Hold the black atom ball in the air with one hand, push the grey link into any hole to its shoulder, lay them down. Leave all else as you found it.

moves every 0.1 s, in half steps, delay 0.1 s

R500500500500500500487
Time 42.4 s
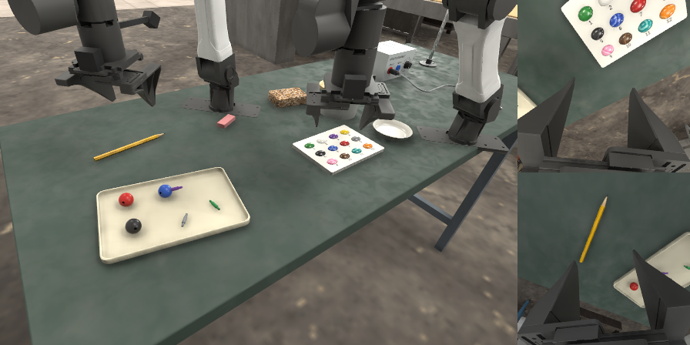C537 R445565385501600502599499484075 L539566377501600501599499483075

R507502489 L506500500500504500500
R516506473500500500486 L515502498500510500500
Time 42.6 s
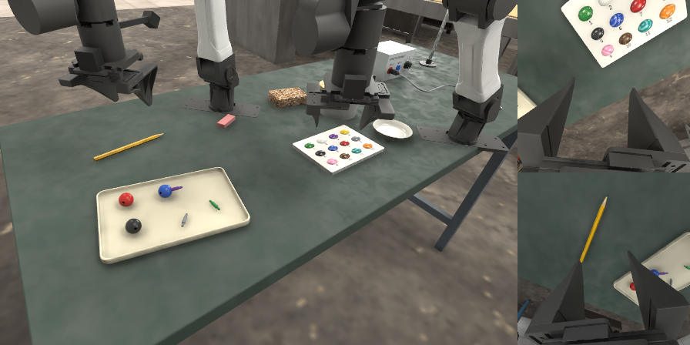C537 R446566385501600502599499484062 L539566377501600501598499483075

R528514451498498499500 L526502497500520500500
R539522434498498501486 L538500491499528502500
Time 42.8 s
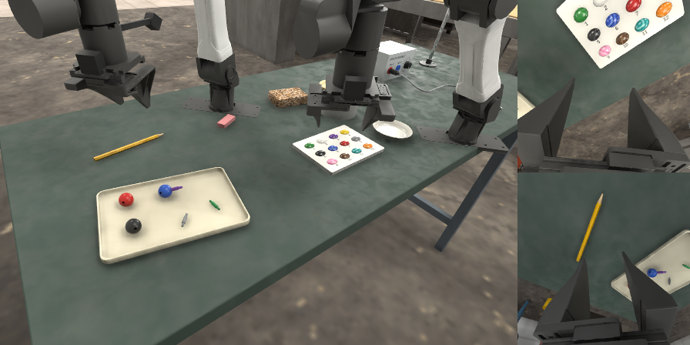C537 R448567381501600501599499484049 L541567377502600501597499477075

R548528420496496501500 L545498487499534502500
R555528409496496501487 L551498487499538502500
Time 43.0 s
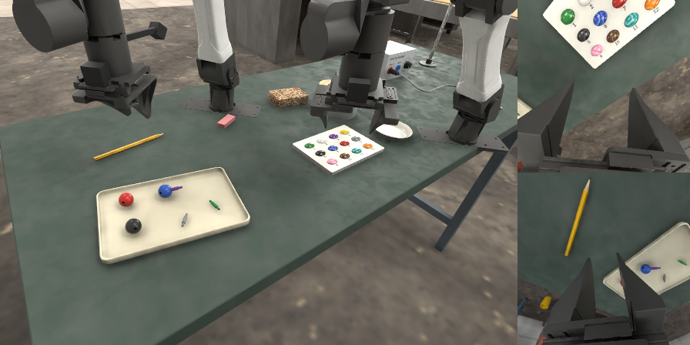C537 R453569373501600500599499486035 L546567375501600501594499466075

R559526404 L553496489499540502500
R559524402498498501497 L556496492499542502500
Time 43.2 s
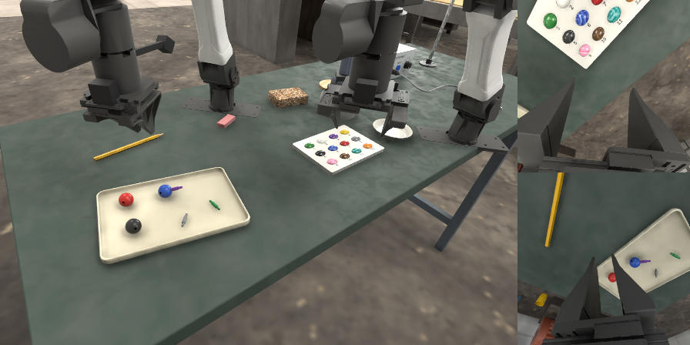C537 R457571366501600499599499486022 L549567374501600501590499456075

R561526405496496501500 L555496490499542502500
R563526405496496501500 L557498488498542501500
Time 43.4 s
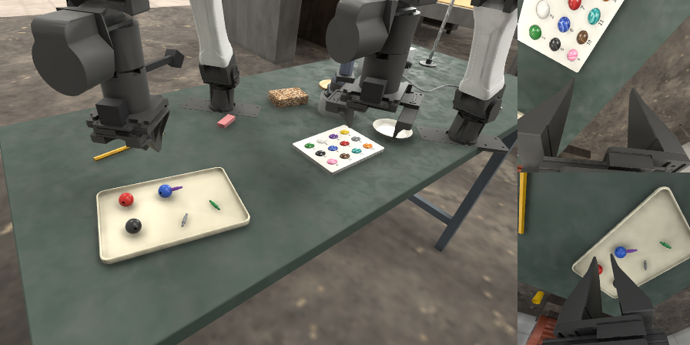C537 R464574354500600497599499487019 L556566373501600501581500441075

R562528409498496501500 L555498488498540501500
R559528412 L555500490499538502500
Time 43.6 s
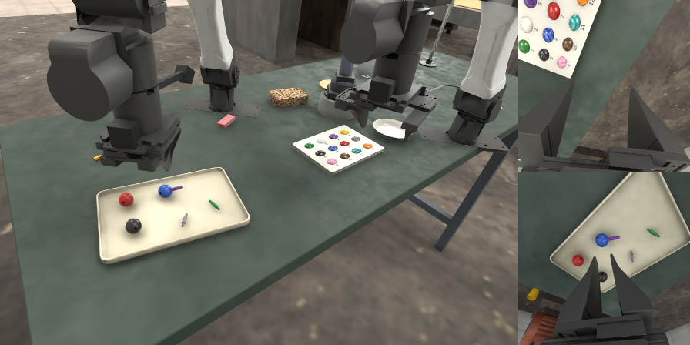C537 R469577344500600496599500489019 L562566372501600500572500430075

R553524427500498500500 L546500492499532502500
R540518444500498500500 L535500493499524502500
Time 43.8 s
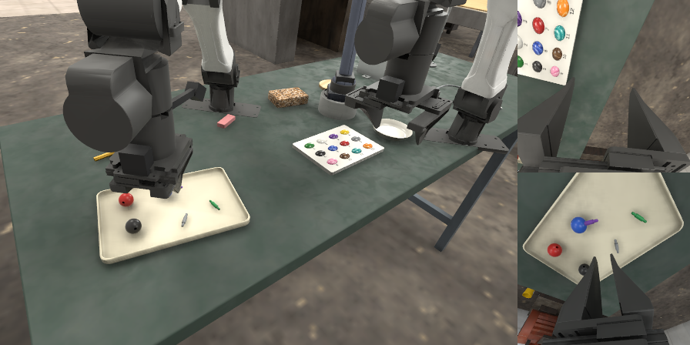C537 R474579336500600495599499489019 L566566371500600500563500422075

R525510467500498500500 L520500495499514502500
R512506485 L511500497500506500500
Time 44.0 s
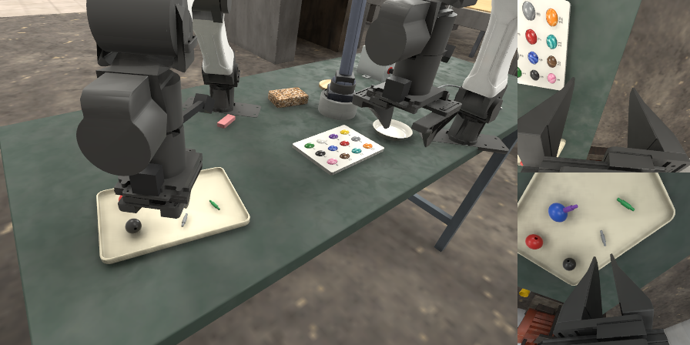C537 R477580333500600495599499490019 L568566371500600500559500419075

L504498499500502500500
hold
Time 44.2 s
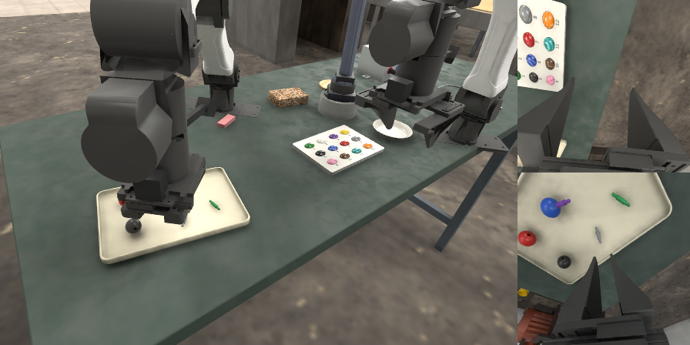C537 R477580332500600494600499490019 L569567370500600500558500419075

L500498500
R501508504
R499514510504498501500
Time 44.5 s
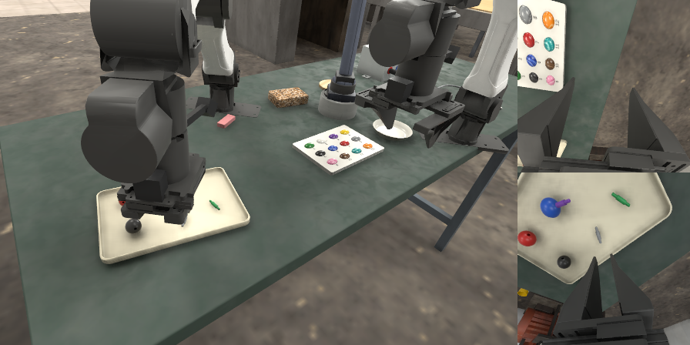C537 R477580332500600494599499490019 L569567370500600500558500419075

R497524520506496502500
R494530523506496502500
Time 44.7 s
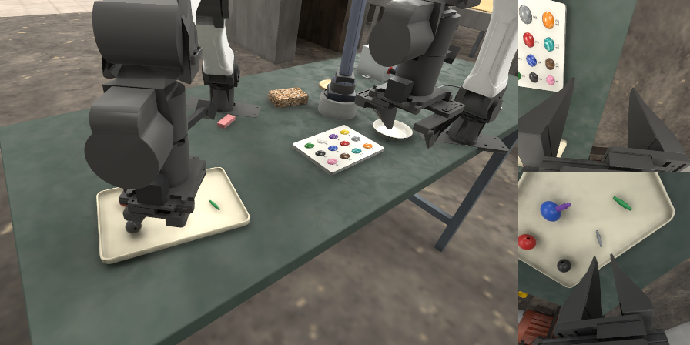C537 R477583334500600497600500491019 L569567370500600500558500419075

R495532519506496502500
R494528509
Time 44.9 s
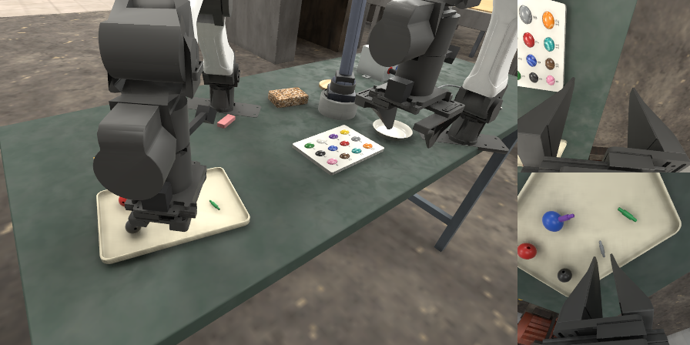C537 R476587336499600500600500492019 L569567370500600500558500419075

R496516501
hold
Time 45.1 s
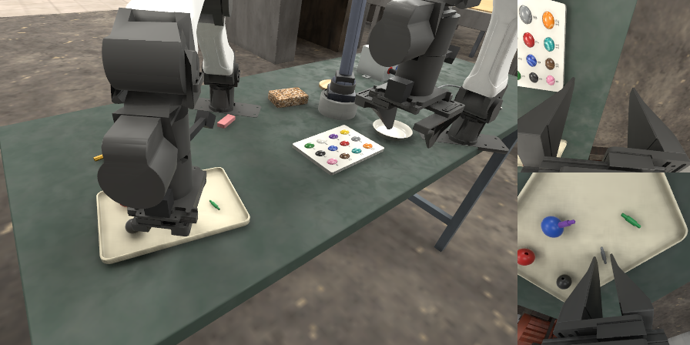C537 R476589336499600499600501493019 L569567370500600500558500419075

R498502501
hold
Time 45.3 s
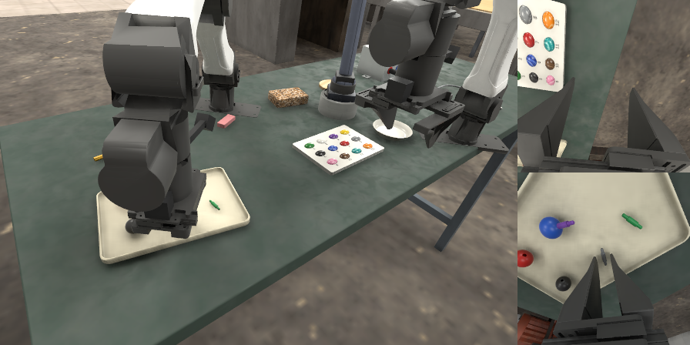C537 R476589336499600499600500493019 L569567370500600500558500419075

hold
R498504501500500500500
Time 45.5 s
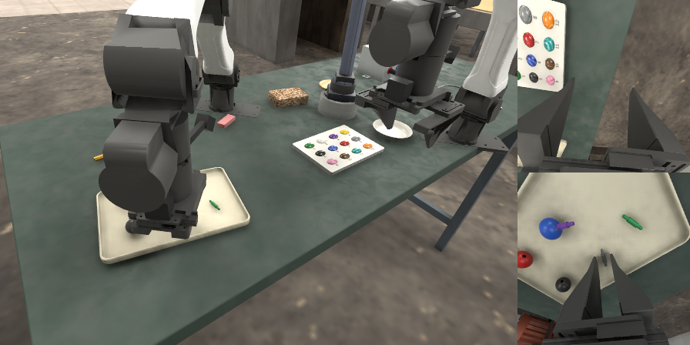C537 R476589336499600500600500493019 L569567370500600500558500419075

R499512502502500501500
R499512502
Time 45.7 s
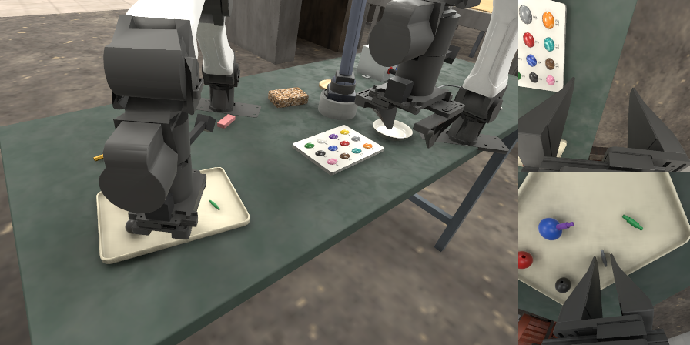C537 R477590336499600500600501493019 L569567370500600500558500419075

hold
R498506501
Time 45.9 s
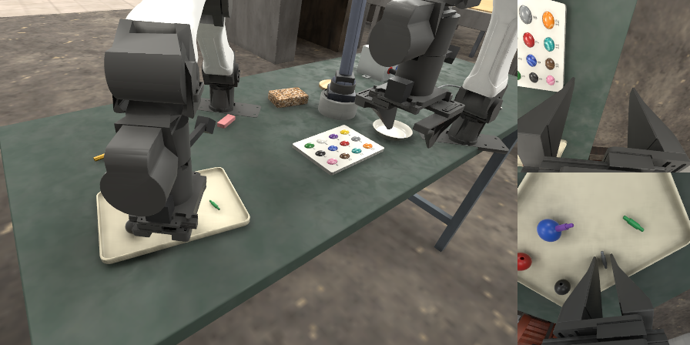C537 R476590336499600500600501493019 L569567370500600500558500419075

R499506502500500500481
hold
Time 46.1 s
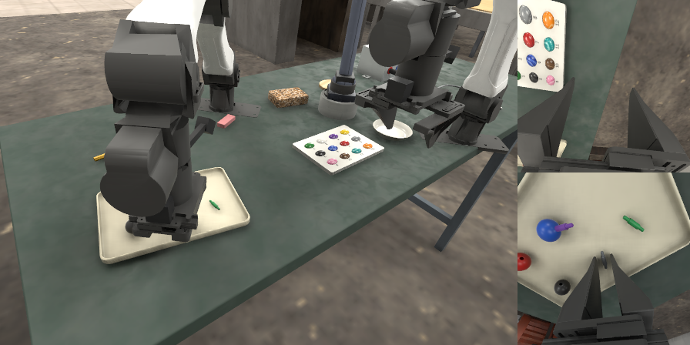C537 R476590336500600500600500493014 L569567370500600500558500419075

R498506501502500501500
hold
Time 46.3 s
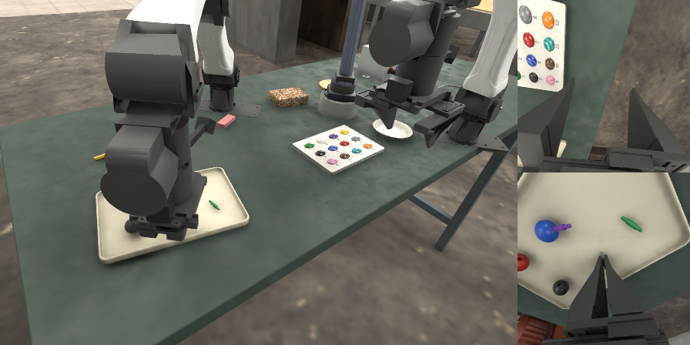C537 R476590336500600499600500493004 L569567370500600500558500419075

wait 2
R498486501 L500498500499508502500
R499468502 L500498500499514502500
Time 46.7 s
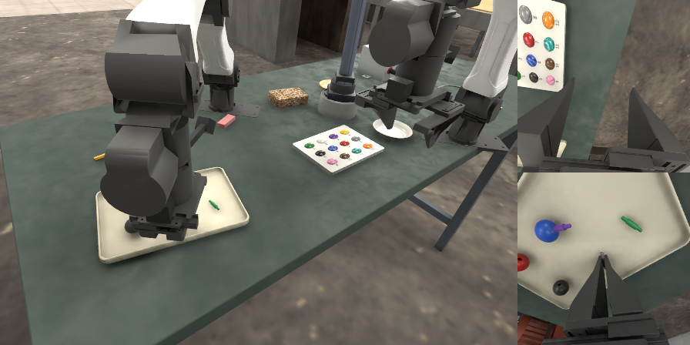C537 R476590336500600500600500493004 L569567370500600500558500418075

R510448511 L502498499500522500500
R524438525500498500500 L502500501500530500500
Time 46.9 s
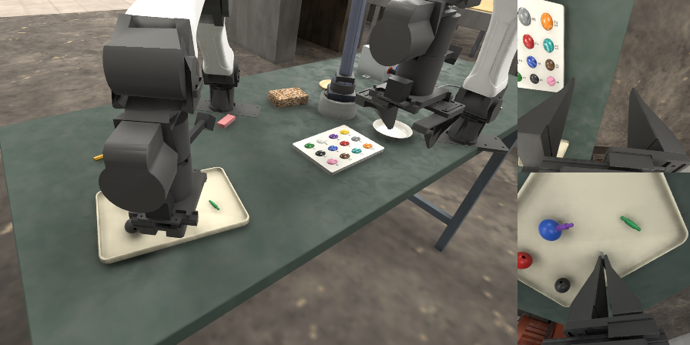C537 R477588337500600501600500493004 L569566370500600500554500416075

R553450543498496499500 L501500502500538500500
R580474557498494501500 L501500502500542500500
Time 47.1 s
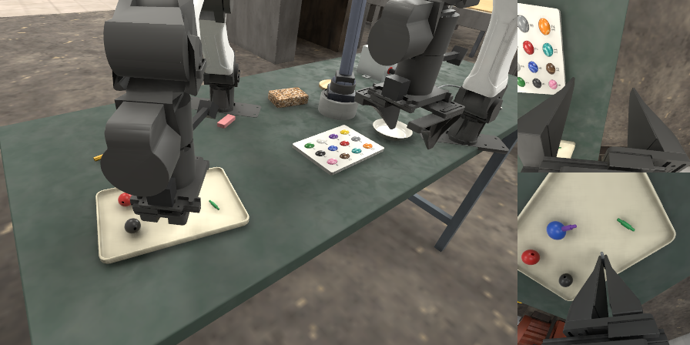C537 R479583339500600501600500493004 L569567370500600500546500411075

R591496568 L500500500500542500500
R592508572500496500500 L500498500500542500500
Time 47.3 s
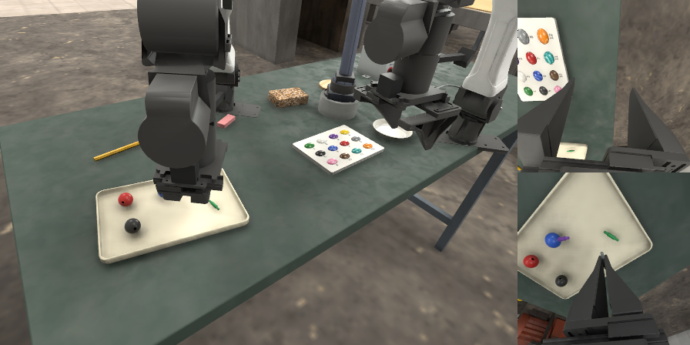C537 R489580345500600500600500496004 L569567370500600500530500405075

R587512575500496500500 L501498502500542500500
R585510577500496500500 L501498502499542502500
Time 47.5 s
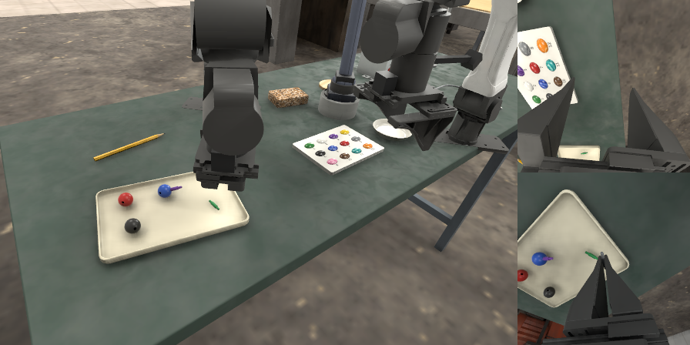C537 R498581352500600501600500497004 L569567370501600500516500401075

R585512577498496499500 L502498501499542502500
R582518572498496499500 L500498500500542500500
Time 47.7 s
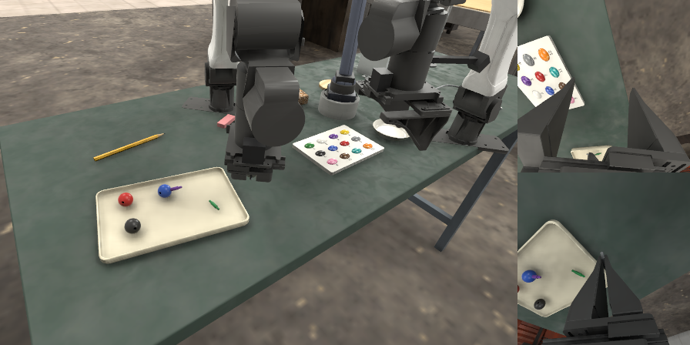C537 R507582360500600501600500498004 L569567370500600500502500400075

R564532556500496500500 L498500499500542500500
R543542541 L498500499499542502500
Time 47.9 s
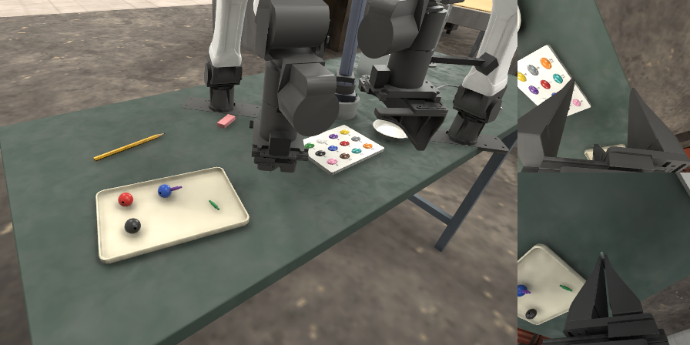C537 R515584366501600500600499499004 L569567370500600500488500401075

R522540525 L502500501499540502500
R508528510 L502498501500536500500
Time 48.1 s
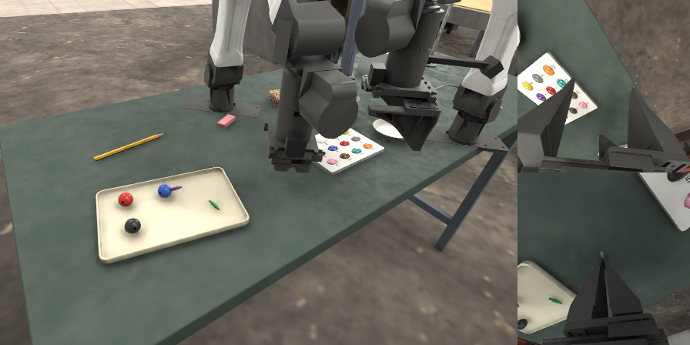C537 R518589370500600500600500501004 L569567370500600500474500403075

R503518503 L499498502500530500500
R500514500 L498498501500522500500
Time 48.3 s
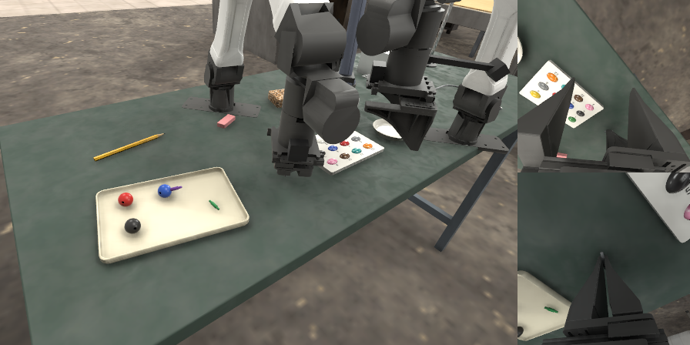C537 R519591370500600500600500501004 L569567370500600500463500407075

R499510502 L499498502500512500500
hold
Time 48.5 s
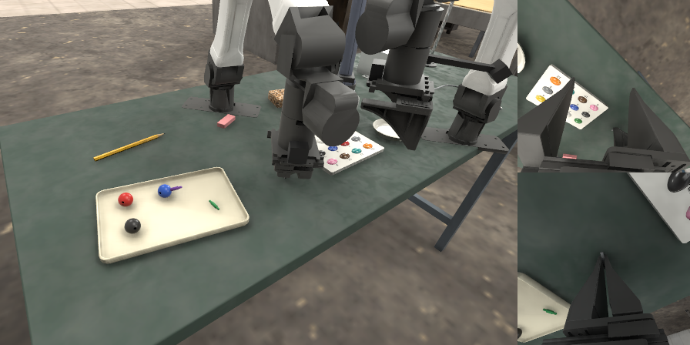C537 R519591370501600500600499501004 L569567370501600500457501410075

hold
R499506504501500502516 L502500501499508502500
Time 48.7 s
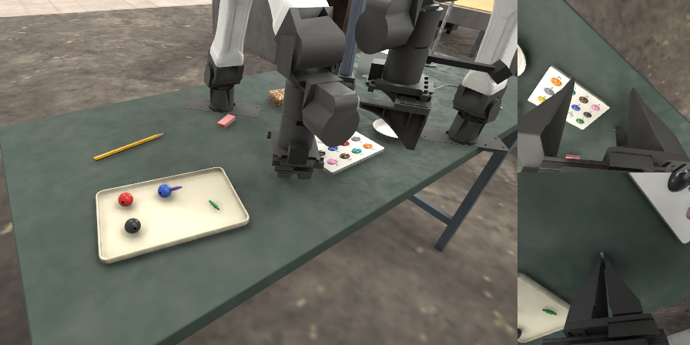C537 R519591370501600500600499501004 L569567370501600500456501410075

R499500504 L502500501499514502500
R499484504 L501498502500522500500
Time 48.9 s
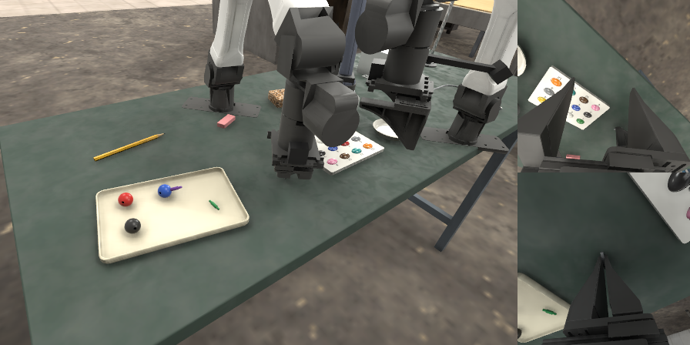C537 R519591370500600500600500501017 L569567370500600500454500411075

R499464502 L500498500500528500500
R496438493499504498500 L500500500500534500500
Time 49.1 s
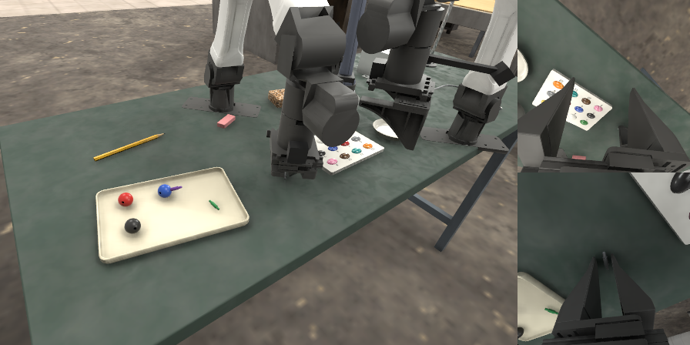C537 R519590370499600501600501501020 L569567370500600500449500414075

R487422480497506497500 L502500501500538500500
R458434462494512498500 L501500502499538502500
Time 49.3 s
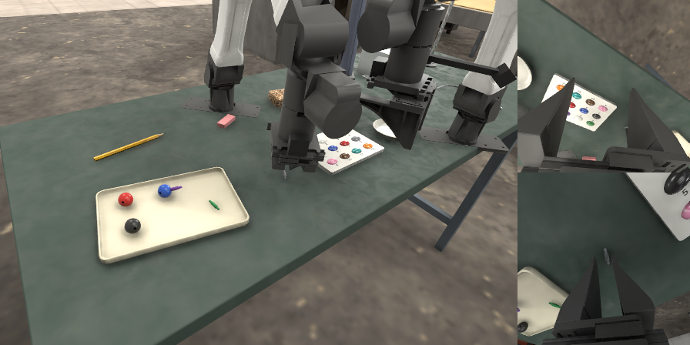C537 R518583370500600501600500499020 L569567370500600500437501422075

R433460449496516501505 L498500501499538502484
R417484440498518501500 L483504502499538502500
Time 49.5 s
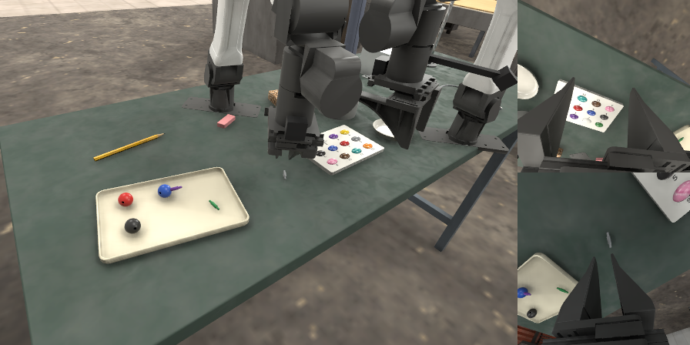C537 R515578367500600499600500497020 L569567370500600500430500428075

R414496435496518501505 L461508500500538500475
R409506436495518503500 L432512498498538499500
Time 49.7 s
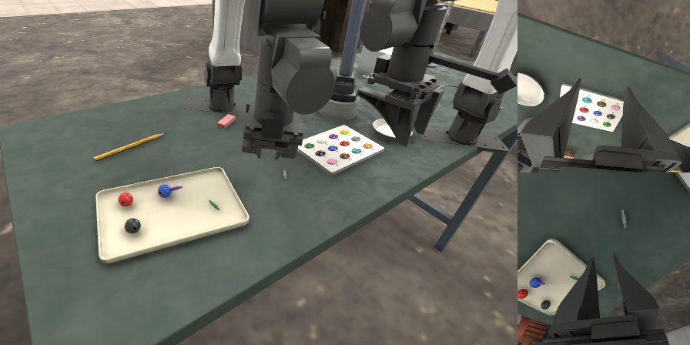C537 R505576360499600498599500489030 L567567370499600500420500440048

R405510437497518503504 L408514496500538500485
R405510437498518501500 L393516496500538500500
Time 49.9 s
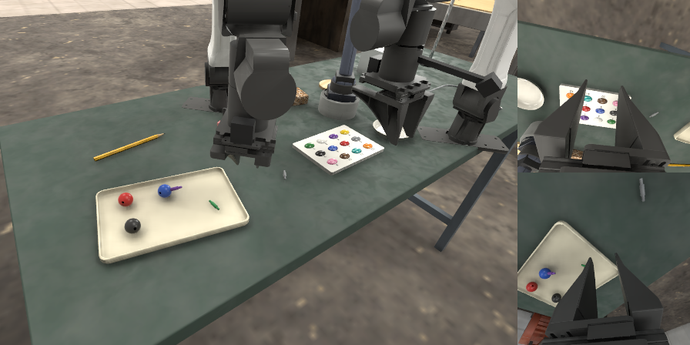C537 R496577353498600496598501483034 L560568370500600500413500451032

R404508435498520501505 L386518494500538500491
R401506436498520501500 L384526494500538500500
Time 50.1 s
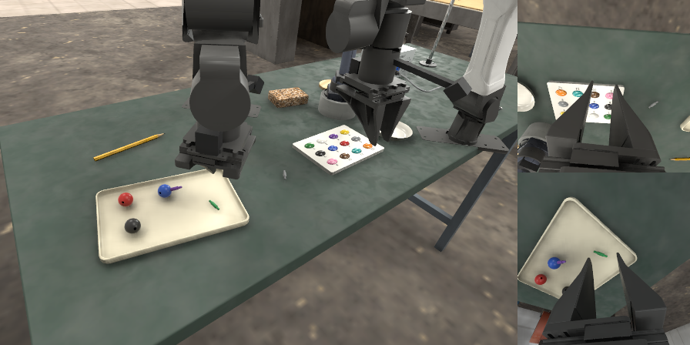C537 R486578347497600495597501477039 L549570370499600500407499463020

R401508438498518501500 L389534495500538500500
R407510444498516501500 L400538502501536498500
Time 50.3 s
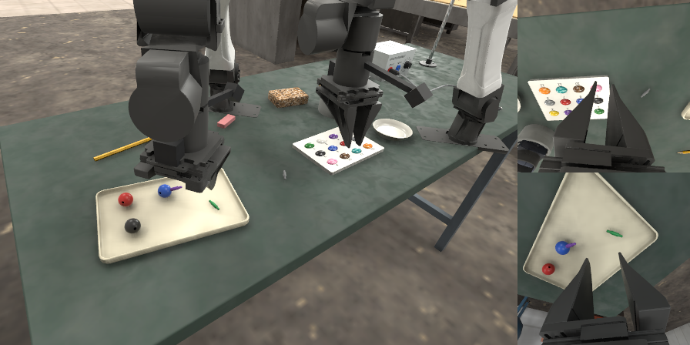C537 R477578341496600493595501470039 L538572369499600500403499475019

R417510449499516502500 L408540510501534498500
R430506458499512502500 L425538517501526498500
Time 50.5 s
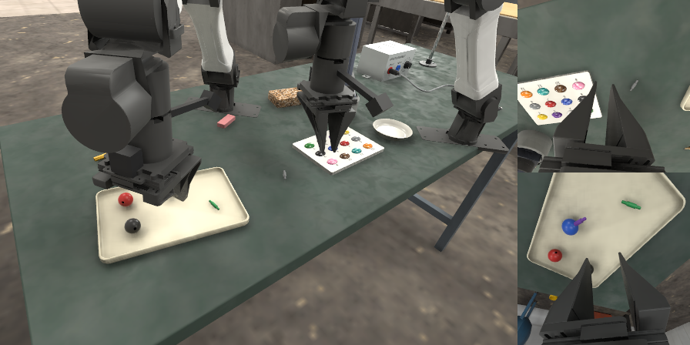C537 R468579335495600492594502465039 L528576369499600500401499487019

R448504469499510502500 L448534517501520498500
R469504485 L470522513
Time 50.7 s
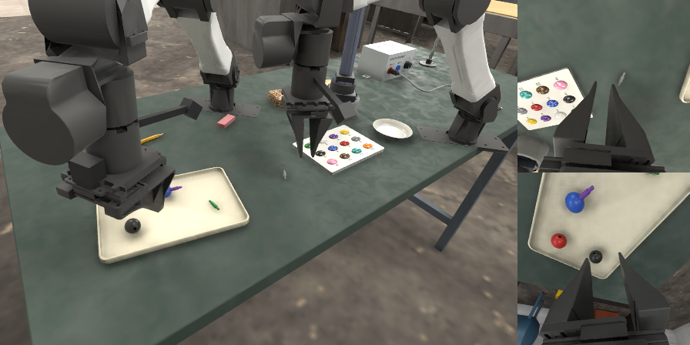C537 R461580331494600492592502461039 L521579371499600500400499495019

hold
L498504501500502500500
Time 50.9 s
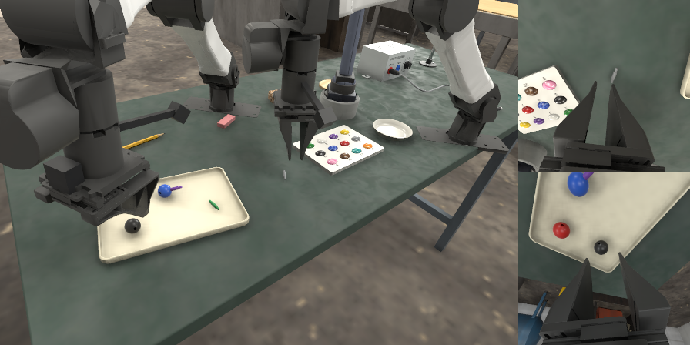C537 R459580330494599492591502460039 L519581372499600500400499498019

hold
hold
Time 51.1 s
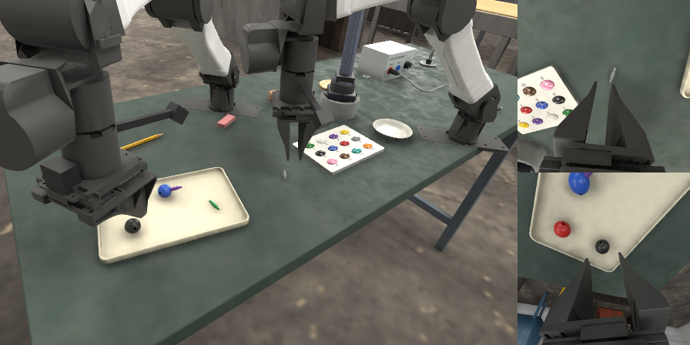C537 R459580330494599492591502460039 L519581372499600500400499498019

R498512499503498497500 L496512501501502502500
R496522499505498495500 L490522497501504504500
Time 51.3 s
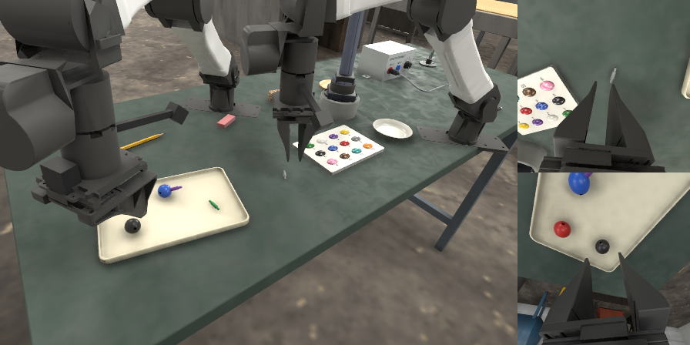C537 R459580330494599492591502460039 L519581372499600500400499498019

R496536499508498492500 L486538496502506507500
R496542499511496490500 L487542494504506509500
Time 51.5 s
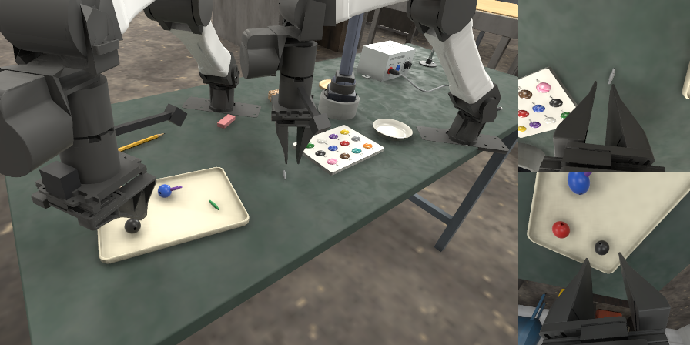C537 R459582330496600494592501460039 L518584372497600500400497500019

R495538497508496492500 L493542494504504507500
R495528497 L497530497
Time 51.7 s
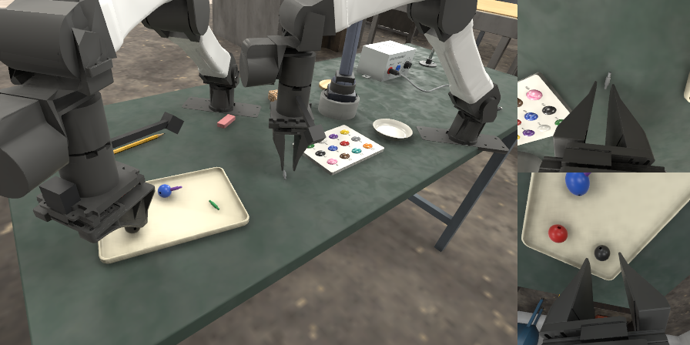C537 R458586330500600497592499462039 L516589371494600502400494502019

R496516499 L496514499501500502500
L499514498
